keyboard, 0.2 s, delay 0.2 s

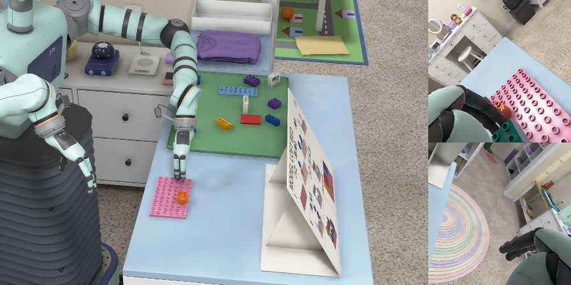R -274 933 1145, 0 100 0, 77 0 -64, 81, tips 13 -10 103, 18 89 104, 3 90 105. L -64 1148 1449, 0 100 0, -1 0 100, 26, tips 13 -19 104, 18 -58 105, 3 -59 105. Base. Camera 1204, 2 59 81, 100 -3 0

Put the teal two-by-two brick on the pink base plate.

L> a17 f6 s20 e2 x15
